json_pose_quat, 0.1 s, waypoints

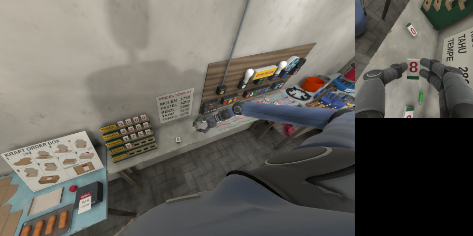R 626 -398 83, 32 65 -69, 76 25 59, 28, tips 0 -26 176, 15 24 178, -15 25 178. Base. Head -21 49. Camera 127 -38 884, 61 -23 -75, -36 -93 0
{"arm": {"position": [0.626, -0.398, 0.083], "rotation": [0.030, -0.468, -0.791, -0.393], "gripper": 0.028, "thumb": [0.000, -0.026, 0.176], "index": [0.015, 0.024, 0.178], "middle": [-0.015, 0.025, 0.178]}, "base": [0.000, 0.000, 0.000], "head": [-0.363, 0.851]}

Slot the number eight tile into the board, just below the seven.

{"arm": {"position": [0.621, -0.361, 0.086], "rotation": [0.031, -0.497, -0.747, -0.440], "gripper": 0.014, "thumb": [0.000, -0.012, 0.171], "index": [0.015, 0.013, 0.174], "middle": [-0.015, 0.014, 0.174]}, "base": [0.000, 0.001, 0.000], "head": [-0.359, 0.850]}
